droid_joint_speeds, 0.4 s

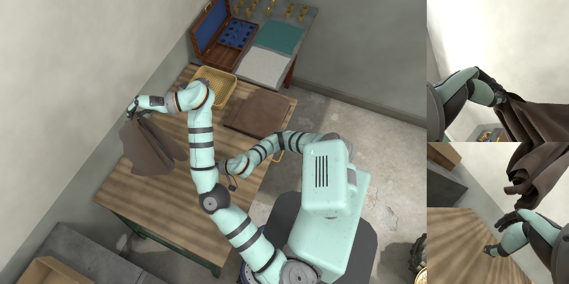R joints 42 27 -43 123 28 -96 80, 494 -30 1004, 46 13 -88, 85 23 47, 43, tips 12 11 104, 18 68 105, 3 67 105. L joints 115 9 -33 46 31 -123 96, 631 40 1432, 59 39 -71, -58 -40 -71, 0, tips 11 -30 105, 18 -41 105, 4 -44 107. Torso joints 278. Base. Camera 162 379 2148, 26 -43 -86, -89 -45 -5

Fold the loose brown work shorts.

[0.00, 0.00, 0.00, 0.00, 0.00, 0.00, 0.00, 0.46, 0.000, 0.000, 0.000, 0.000, 0.000, 0.000, 0.000, 0.000, 0.000, 0.02, 0.00, 0.13, 0.13, 0.05, -0.21, 0.00, 1.00, 0.000, 0.000, 0.000, 0.000, 0.000, 0.000, 0.000, 0.000, 0.000, 0.000, 0.000, 0.000, 0.000]
